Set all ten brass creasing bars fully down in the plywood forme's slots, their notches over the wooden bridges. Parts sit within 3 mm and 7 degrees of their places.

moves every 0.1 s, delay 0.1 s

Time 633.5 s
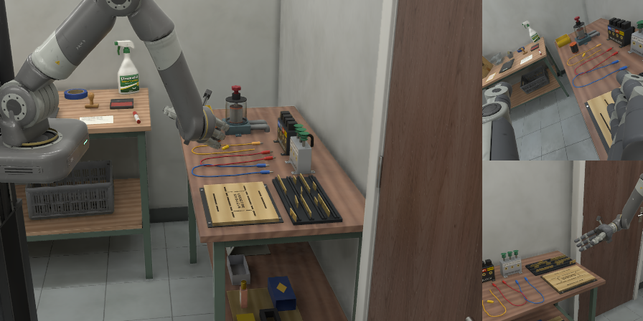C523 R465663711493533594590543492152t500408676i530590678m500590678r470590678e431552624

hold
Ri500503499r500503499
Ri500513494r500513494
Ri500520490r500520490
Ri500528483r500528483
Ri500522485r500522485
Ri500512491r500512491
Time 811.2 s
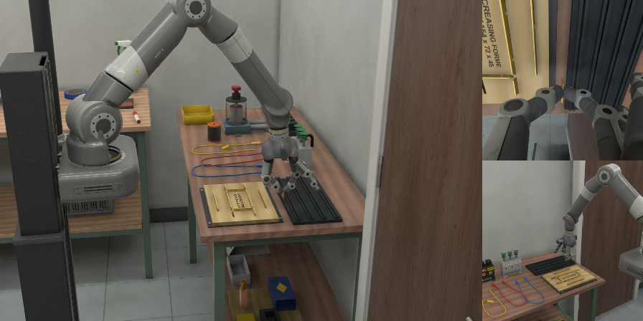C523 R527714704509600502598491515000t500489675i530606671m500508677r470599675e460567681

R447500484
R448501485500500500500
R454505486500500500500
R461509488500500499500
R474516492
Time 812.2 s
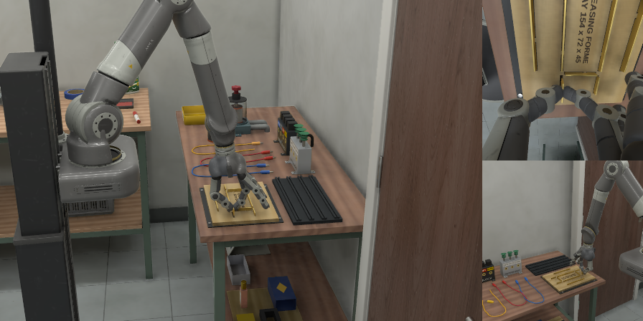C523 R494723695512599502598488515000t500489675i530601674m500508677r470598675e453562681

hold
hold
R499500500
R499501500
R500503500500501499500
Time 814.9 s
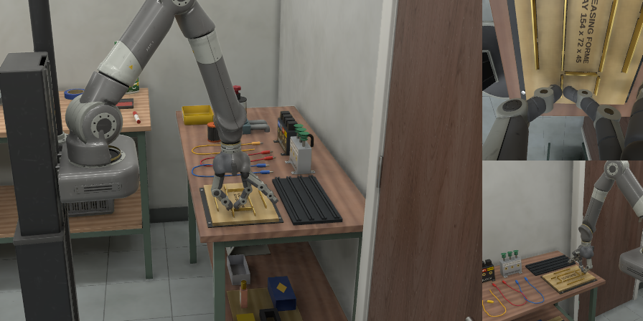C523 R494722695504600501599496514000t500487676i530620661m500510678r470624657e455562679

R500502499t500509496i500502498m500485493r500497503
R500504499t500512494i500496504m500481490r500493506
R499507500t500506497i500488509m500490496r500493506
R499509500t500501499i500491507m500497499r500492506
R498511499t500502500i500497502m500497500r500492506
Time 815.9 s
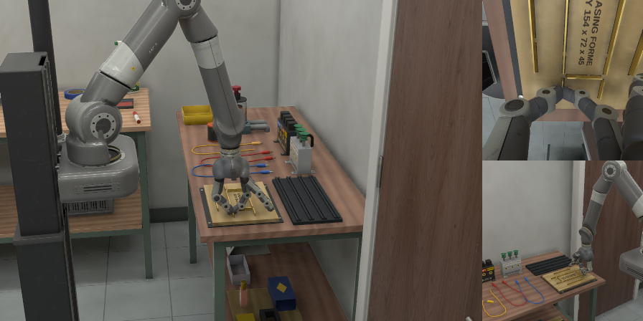C523 R494726695504600501599496514000t500491674i530612668m500506676r470612666e458565681

hold
hold
R499502499t500501500i500501500m500497500
R499492499t500499500i500497503m500499500r500499501
R498485499501500499500t500499500m500501500
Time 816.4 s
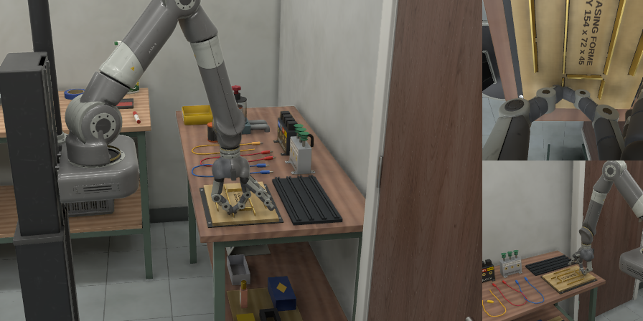C523 R494725695504600501599496514000t500491675i530618663m500506676r470616664e457564680

R498476500502500496500t500494500i500501500m500506500r500502499
R499464499503500494500t500485501i500504496m500516501r500506495
R499454499505500492500t500483500i500507494m500524501r500507494
R499450499506500492500t500474501i500507494m500529501
R499452499505500492500t500477500r500506495
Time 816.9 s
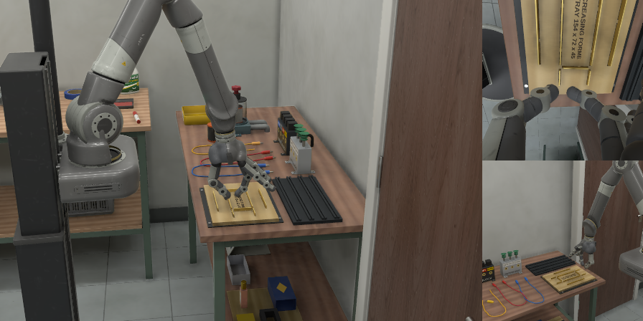C523 R494709694513599506598486514018t500479676i530620661m500521677r470618663e443553672

R499463500504500494500m500513500r500506494
R499475501503500496500r500505496
R501488500t500496500i500501499r500504496
Rt500498500
Rr500505496
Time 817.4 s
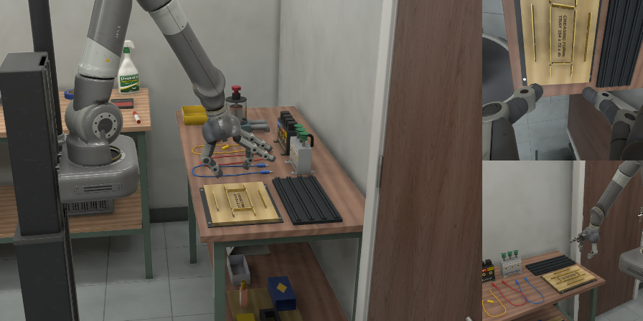C523 R493691694523596513596475513063t500456676i530624657m500542678r470621660e426544660

R500500500
hold
Rr500501499
hold
hold
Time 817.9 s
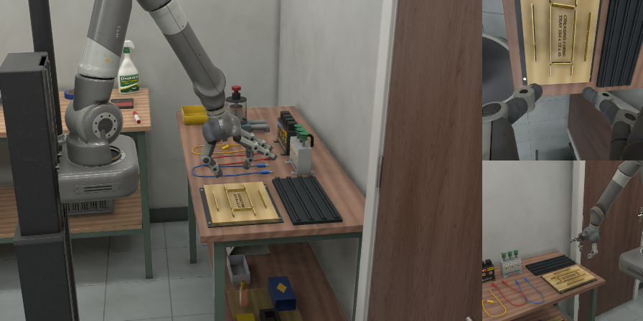C523 R493691694523597513596476513063t500456676i530624657m500542678r470625656e426544660

hold
hold
hold
hold
hold
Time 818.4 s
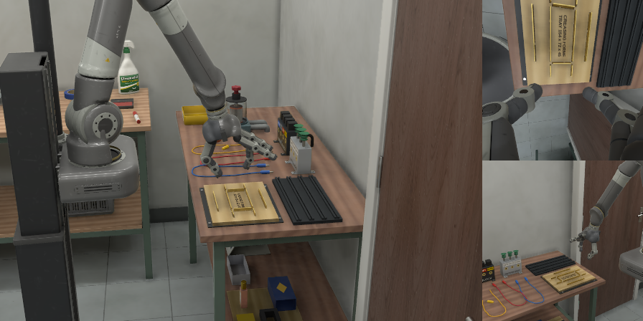C523 R493691694523597513596476513063t500456676i530624657m500542678r470625657e426544660

hold
hold
hold
hold
hold
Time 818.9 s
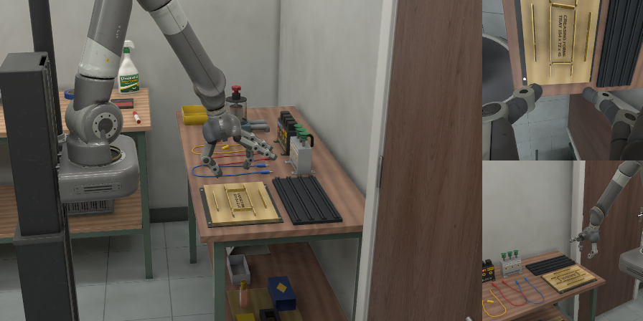C523 R493691694523597513596476513063t500456676i530624657m500542678r470625657e426544660

done
